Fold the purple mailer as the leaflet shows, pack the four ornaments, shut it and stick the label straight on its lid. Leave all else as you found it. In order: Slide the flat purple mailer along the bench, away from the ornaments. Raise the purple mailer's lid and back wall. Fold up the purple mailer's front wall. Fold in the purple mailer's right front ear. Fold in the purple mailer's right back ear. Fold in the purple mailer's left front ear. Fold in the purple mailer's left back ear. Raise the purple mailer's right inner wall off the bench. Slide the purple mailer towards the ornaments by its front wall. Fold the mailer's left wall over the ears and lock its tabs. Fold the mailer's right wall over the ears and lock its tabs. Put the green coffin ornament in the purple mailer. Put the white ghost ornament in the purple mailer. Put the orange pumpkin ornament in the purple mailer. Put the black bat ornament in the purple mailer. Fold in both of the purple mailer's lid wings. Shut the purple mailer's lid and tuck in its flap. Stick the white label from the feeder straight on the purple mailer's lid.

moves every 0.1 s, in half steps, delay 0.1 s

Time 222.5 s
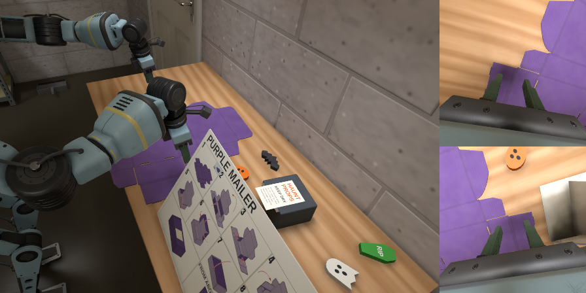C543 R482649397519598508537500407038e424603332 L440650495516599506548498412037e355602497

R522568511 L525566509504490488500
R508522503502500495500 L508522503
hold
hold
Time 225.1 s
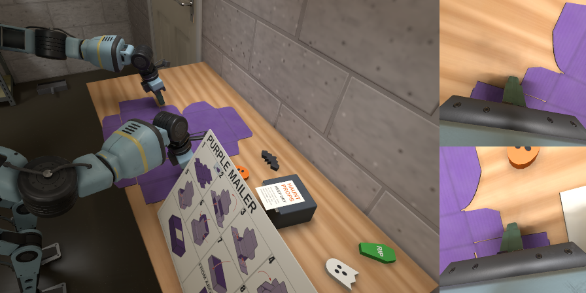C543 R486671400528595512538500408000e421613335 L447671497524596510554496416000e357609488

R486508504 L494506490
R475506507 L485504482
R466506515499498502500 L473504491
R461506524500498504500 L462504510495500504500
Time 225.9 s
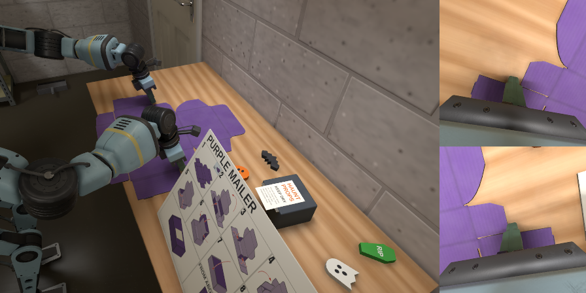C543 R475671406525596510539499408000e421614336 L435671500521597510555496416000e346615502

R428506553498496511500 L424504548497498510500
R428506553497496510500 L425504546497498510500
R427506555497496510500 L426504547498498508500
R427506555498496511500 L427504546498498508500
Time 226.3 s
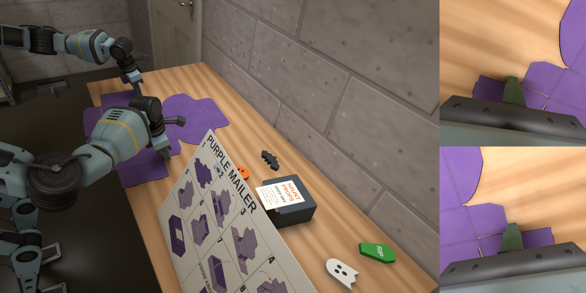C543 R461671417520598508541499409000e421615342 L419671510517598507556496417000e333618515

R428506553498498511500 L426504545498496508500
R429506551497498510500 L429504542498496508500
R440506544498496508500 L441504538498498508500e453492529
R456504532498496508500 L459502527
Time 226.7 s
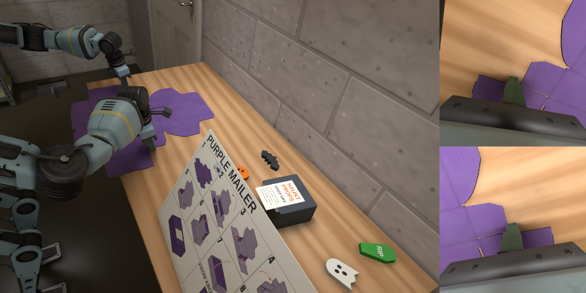C543 R447671427514599506542499409000e420617350 L403671519512599505558498419000e320619523

R476504518 L478502515
R488504509501500503500 L493502505499500502500
hold
hold
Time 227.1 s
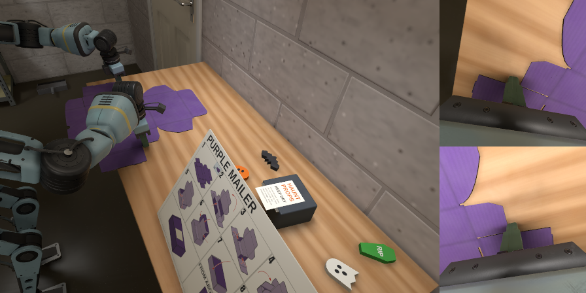C543 R442671431511599505544499410000e420617354 L397671523510599505558498419000e315617526

R507496500 L506494510
R516486496502500501500 L507482516
R520476493504504500500 L502456492502500497500
R517476494508512502500 L488442456503502495500
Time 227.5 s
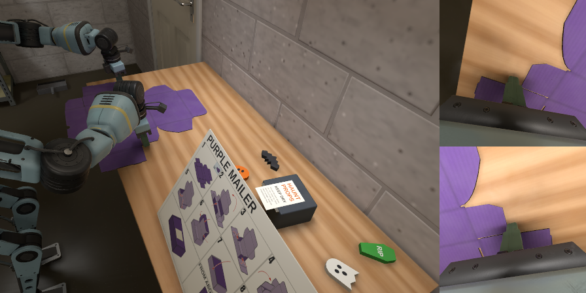C543 R443670431511599505544500410000e420617353 L398670525509599504559498419000e316616526

R515476497521530508500 L474462420506506490500
R515478502532546512500 L465492397507508488500
R518486506538552515500e489528459 L460510385507508488500
R522492510537552519500 L462512386508508486500
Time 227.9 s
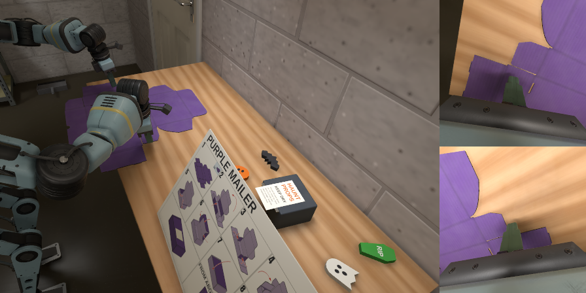C543 R447665431508598518524515404000e420617347 L393662509516598508555498417000e311617528

R524498511537550524500 L462512386510508487500e498526487
R524500514538550527500 L462510386510508487500e511528481
R523504516537548528500 L462512386507508488500e521534473
R523504516535546532500 L460512385507508488500
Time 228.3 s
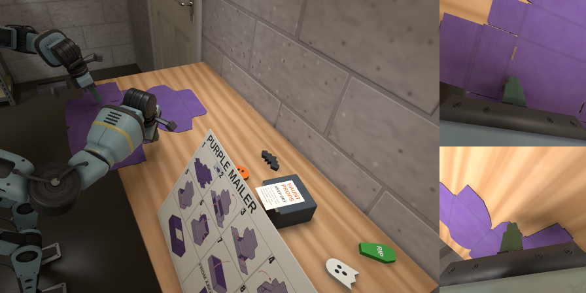C543 R452664433504590543481542411000e417624341 L384664484527595514550498413000e310623525

R522502517536544534500 L460510385510508487500
R520504516535544536500 L464510394510506487500
R521506515534542541500 L478506434
R521504515534538545500
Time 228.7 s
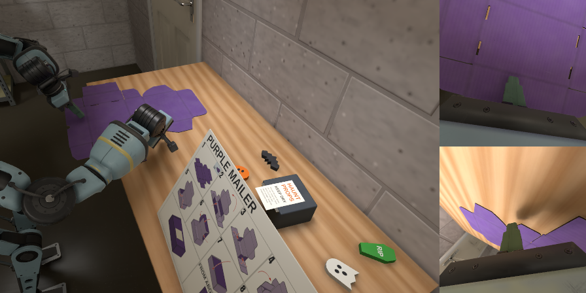C543 R456665437500577564442552438000e413630338 L376666460538591518545499411000e317633515

R522506517533534547500
R521506519533532547500
R520504516532530549500
R521504515530528552500 L500500500
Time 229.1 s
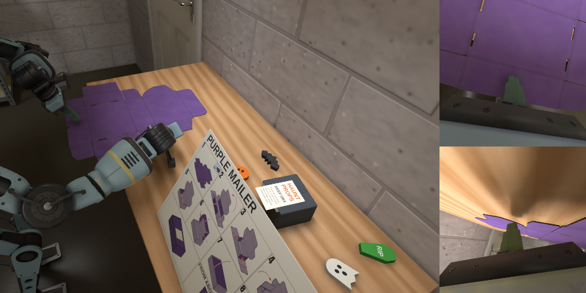C543 R461666440496557582413538469000e409636341 L375666457538591518545499411000e319634513

R521504515531524555500
R519504515528520551500
R510502510519512532500
R504500505
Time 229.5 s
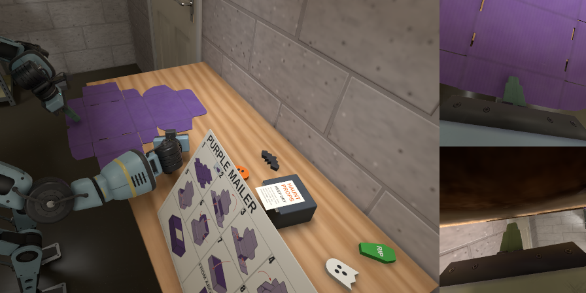C543 R466666444494536593400504492000e406639349 L375666457538591518545499411000e319634513

hold
hold
L502514501
L503526502
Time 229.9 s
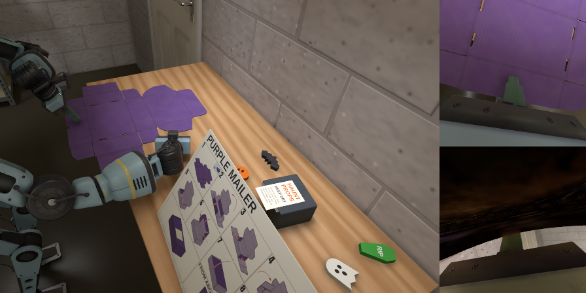C543 R466666444494532594400500494000e406640350 L375666457538591518545499411000e318634513

L504532505
L505534503e492502502
R500500507 L503536502
R499500522 L503532502
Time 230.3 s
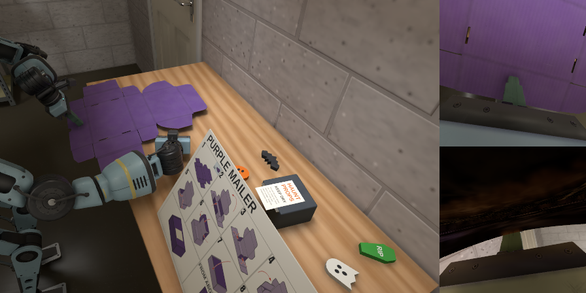C543 R466666444494532594400500494000e406640350 L376673458538591518545499411000e316636514

R496500555 L501520503
R493500588
R491498603 L500502500
R493500595 L502496501
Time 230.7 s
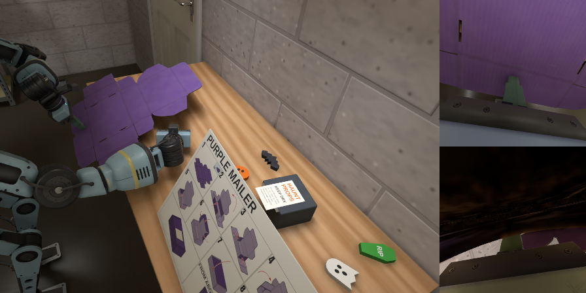C543 R466667455494532594400500494000e407637359 L376677458538591518545499411000e315637513

R496500558 L502468504
R499500518 L510440510502502497540
L531450523512502479540
R501500498 L549474535520500461540e495484516
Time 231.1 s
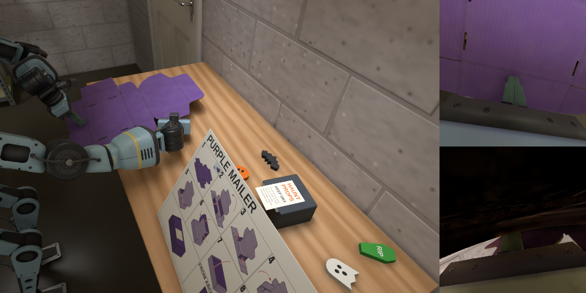C543 R465667469494532594400500494000e407631372 L377671459539590518544499410006e317634514

L558486543523500453540e488488516
L560488544524502451540e483494513
L558488543525502452540e482500511
R500500500 L553492540523502456540e484504504
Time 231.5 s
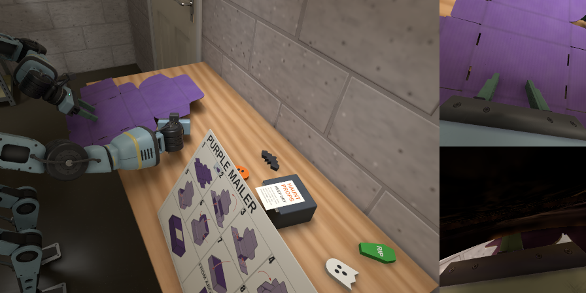C543 R465667469494532594400500494000e407631372 L389666467565569531544499410064e315632517

L532516525514500471532e487510499
R497494501502498501500 L509538508
R487462499511486502500 L500530500
R477426496521476503500
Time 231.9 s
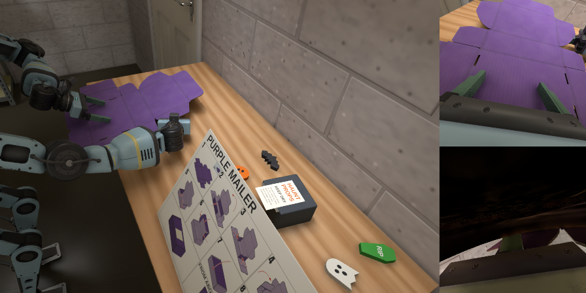C543 R464666469494532595400500493000e407631372 L397668473579549537543499410110e312634517

R463412488528468504500 L497520501500500504500
R450414478528464507500
R436420470518464506500
R428430465508466502500 L496520502
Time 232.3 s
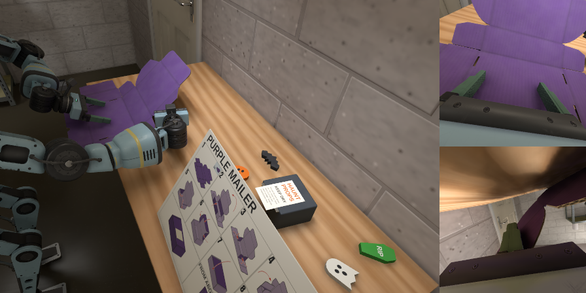C543 R456649466472514595404500472000e409629371 L397668472580547538543500410110e312634517

R424446463502476501500e484538452
R426458464502488501500
R418470462502492501500
R407482458500492500500
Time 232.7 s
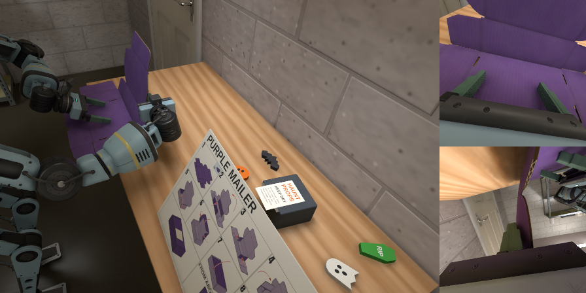C543 R440637458456511589410500456000e406637359 L397668473579548538543500410110e312634517

R403498456500492500500
R404520458
R419538465502496501500
R439550474
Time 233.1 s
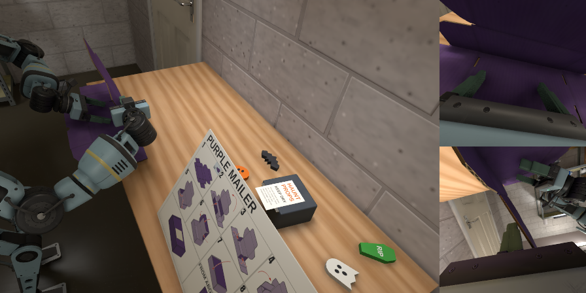C543 R420637448452511587412500452000e397648344 L397668473579548538543499410110e312634517

R459556483
R474554492
R487540499
hold
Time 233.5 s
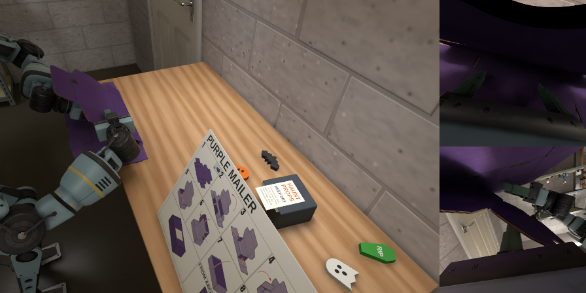C543 R409646443451510587413500451000e389654337 L397668473579548538543500410110e312634517

hold
hold
hold
R522476517498498499500
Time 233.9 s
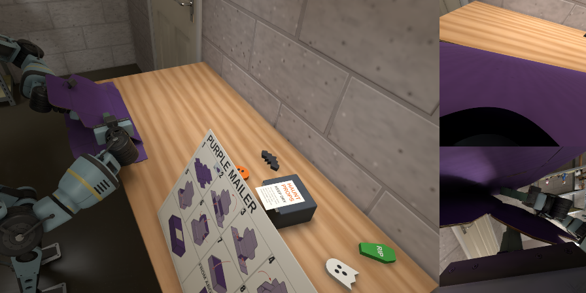C543 R409648442450509586413500450000e388654336 L397668473579548538543499410110e312634517

R544444528498494499500
R569432528
R584442519 L498518503498500508500
R599458497500502500500 L500518504488500525500
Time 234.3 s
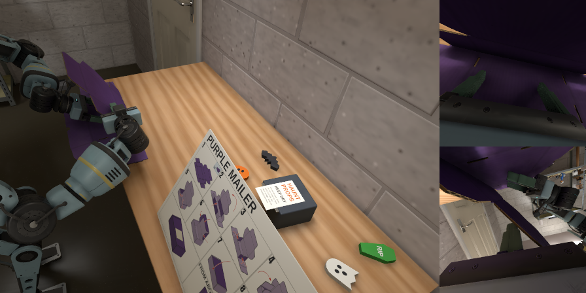C543 R417639447448510585415500448000e397649343 L397668473579548538543499410110e312634517

R607476474500504500500 L501520503478500545500
R600492443500506500500 L500522500473500554500e530470508
R578504418 L498522499472498556500e534470506
R521518408500502496500 L496522500472498556500e532474500
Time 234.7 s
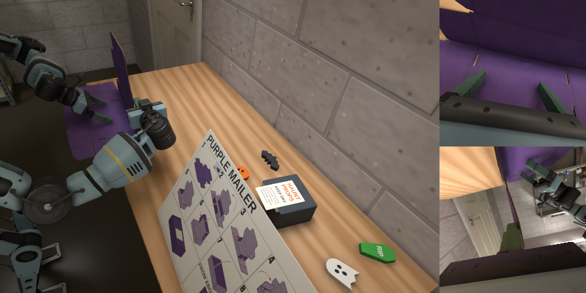C543 R438633441450510586413500450000e407639346 L398669473565570531543499410110e316629519

R464530414502502489500 L496522500473498554500e534480494
R424540440502504473500e435550409 L496522500473498554500e537484489
R404540465503506458500 L496522500473498554500
R393540485503506451500 L494524499473496554500
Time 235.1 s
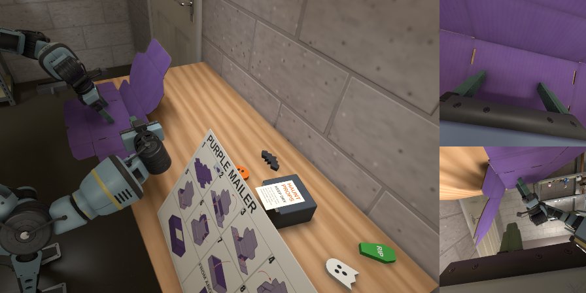C543 R434639423454515587413509452000e399644330 L398670474533593516544500410110e324623518

R391540492502504448500 L495522497476496549500
R390538494502502448500 L495520497485496530500
R391538492501502450500
R391538492500500449500e423510446 L495516497498498503500
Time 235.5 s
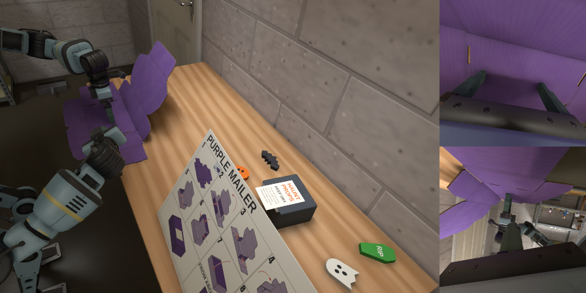C543 R410647421466529589421543456000e383650313 L398671474502600501545500411110e331621514

R390540494499500451500e422508455
R392544500499500451500e421508461
R398550505497498450500e417512475
R415560523495498449500
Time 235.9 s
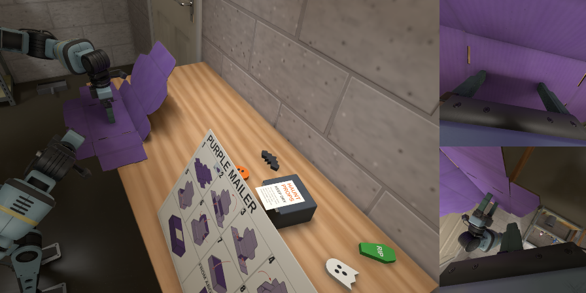C543 R386656419479540589443569456000e366652303 L398671474501600500545500411110e332621514

R432574542495498449500
R448584558492498449500
R461582559493498452500
R481552537495498469500
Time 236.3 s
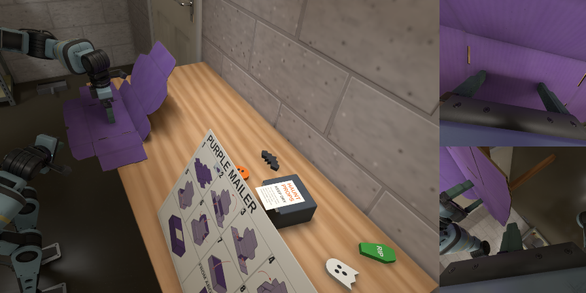C543 R370671427495548588473584453000e348658308 L398671474501600500545500411110e332621514

R495520513
hold
hold
R503500499
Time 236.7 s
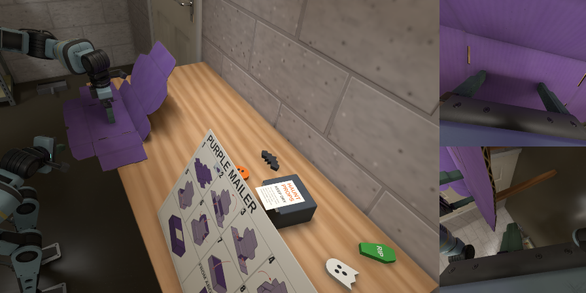C543 R367678432501550587485586451000e343661312 L398671474501600500545500411110e332621514

hold
R503500499
R504502500
hold
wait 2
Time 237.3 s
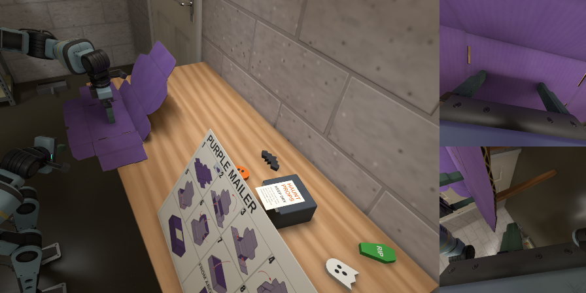C543 R368678432501550587485586451000e344661312 L398671474501600500545500411110e332621514

R528492523
R552480542
R548448537495506501500
R537418524490514501500e508522574
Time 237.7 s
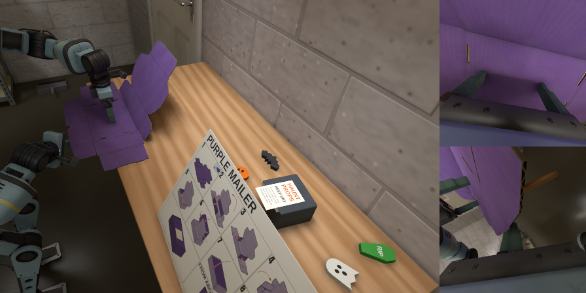C543 R374675437501551586485585450000e349663317 L398671474501600501545500411110e332621514

R544416528488516500500e513520589
R554436534488516500500e535514594
R562460536488510500500e553506584
R567480536490504501500e561498570
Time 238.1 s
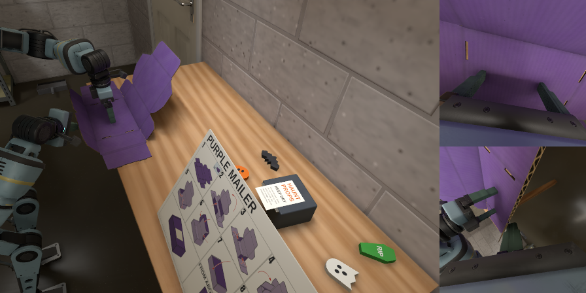C543 R383660442510558581479580445000e353666334 L398671474501600501546500411110e332621514

R562498533490500501500e553492552
R551510527493500500500
R537516519496502500500
R527520513
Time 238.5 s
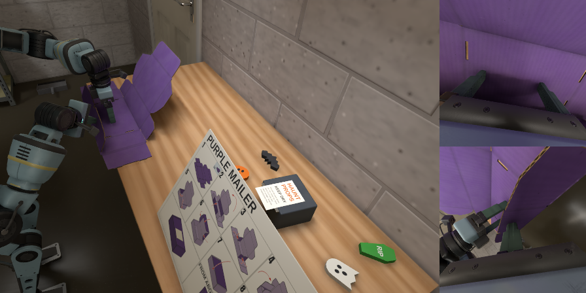C543 R395659449510564577478576439000e364665346 L398671474501600501546500411110e332621514

R517516507 L493516496
R505506499500500500500
R485490478503500499500
R467480453504498498500
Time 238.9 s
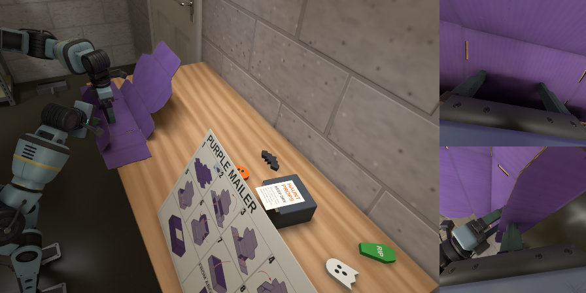C543 R396661449510564577478576439000e366665347 L398671474501600501546500411110e332621514

R459492430496480500500e500496436
R465510417486462501500e531484423
R485520410484452500500e552472414
R505524408487448502500e559462414
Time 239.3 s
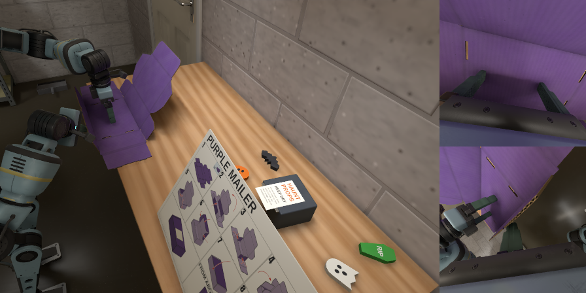C543 R389660434496567574490573433000e367663334 L398671474501600501546500411110e332621514

R521524408491446504500e557456422
R529522415495450504500e548458438
R521512448498468503500e528472463
R507504483
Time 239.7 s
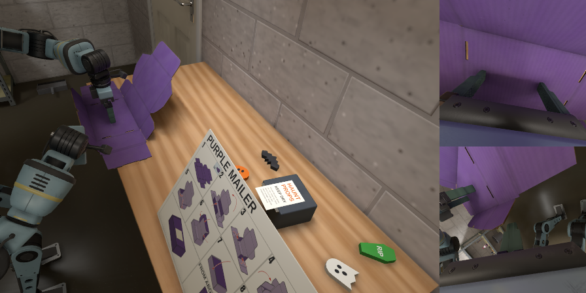C543 R394665416469571564514570430000e378655318 L398671474501600501546500411110e332621514

hold
R500502500
R510500503
R549496526
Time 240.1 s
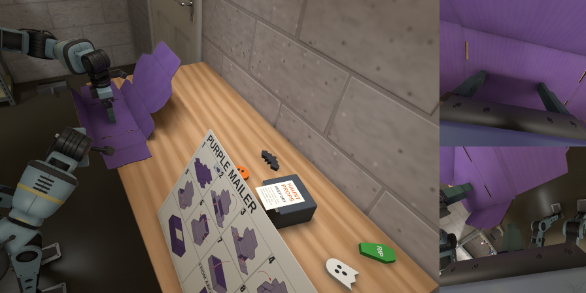C543 R394665415467571563516570430000e379654316 L398671474501600501546500411110e332621514

R587490553
R581484575e559492590
R548484588
R507490592
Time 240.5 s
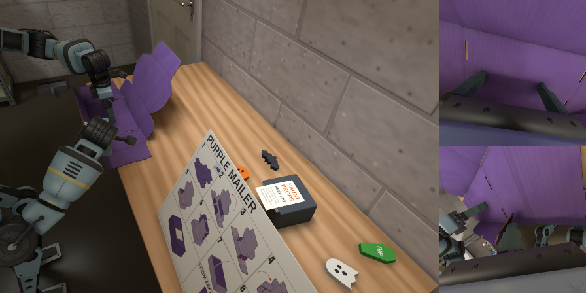C543 R409662427467571563516569430000e389652329 L398671474501600501546500411110e332621514

R477498591
R455508582e488512565
R444514569e476516553
R441520542
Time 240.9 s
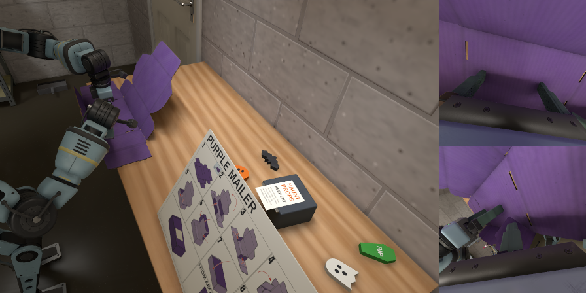C543 R403662446467571563516569430000e392653346 L398671474501600501546500411110e332621514

R445524515
R468518500
R497504494
R538484471
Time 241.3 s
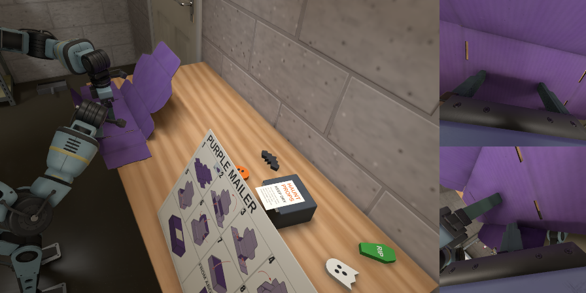C543 R394666449468571563515569430000e386656348 L398671474501600501546500411110e332621514

R575470446e534478469
R599470442e540472470
R605480450e543468478
R609488459e543466490
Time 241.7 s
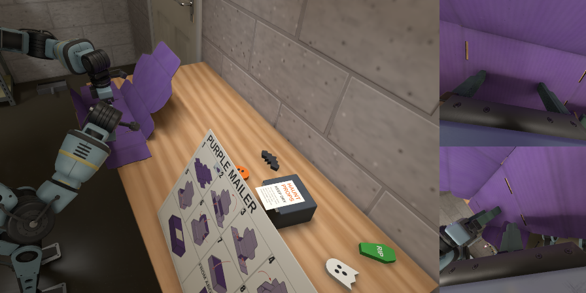C543 R410661439468571563515570430000e392652343 L398671474501600501546500411110e332621514

R615496465
R617506470
R614510478
R607512499500500500500
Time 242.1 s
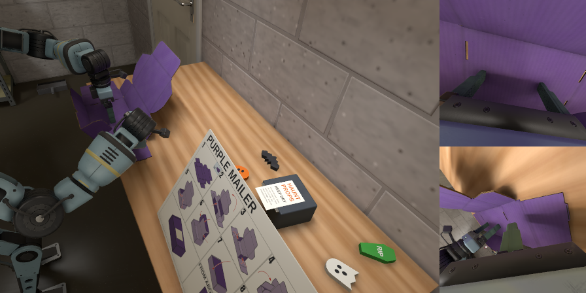C543 R435661431467571563515570430000e402644342 L398671474501600501546500411110e332621514

R597514524
R560524556
R516532581
R470520556e483514537
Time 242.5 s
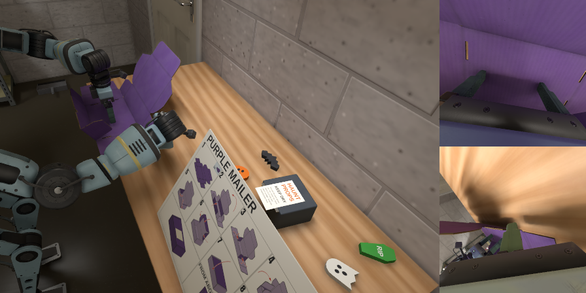C543 R452664439467570563515570430000e410634354 L398671474501600501546500411110e332621514

R437494505
R420476479
R411470495
R412474525
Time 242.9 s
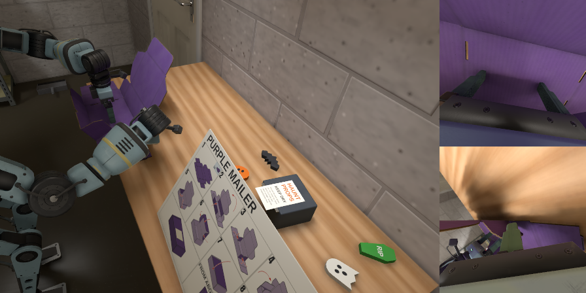C543 R438662440468571563516569430000e406639352 L398671474501600501546500411110e332621514

R426484556e480520527
R444502574e483512550
R461528572e483508550
R480540567e484502551
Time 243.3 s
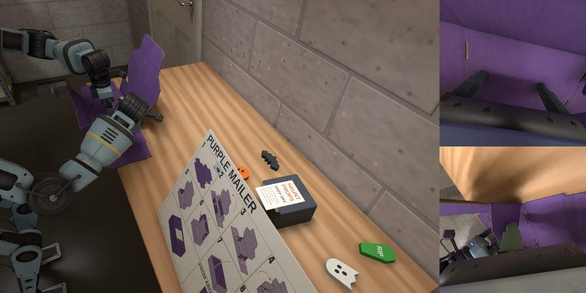C543 R423660453468571563516569430000e401644356 L398671474501600501546500411110e332621514

R498528571
R510510563
R508504535
hold
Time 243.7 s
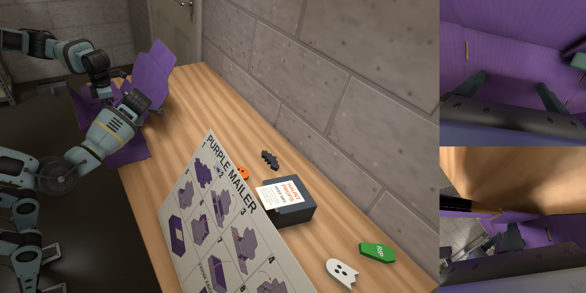C543 R423665466467571563516570430000e400642368 L398671474501600501546500411110e332621514

R503500499
hold
hold
R491494472
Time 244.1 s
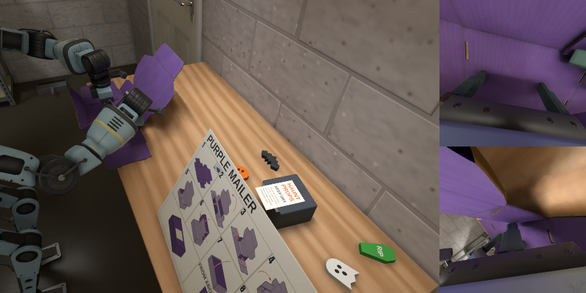C543 R423665466467571563515570430000e400641369 L398671474501600501546500411110e332621514

R479486444 L491510499499500502460
R473486431 L484476516499500502460
R473486438497500498500 L473442538496500502460
R472490468482494487500e505498487 L461436563483496493460
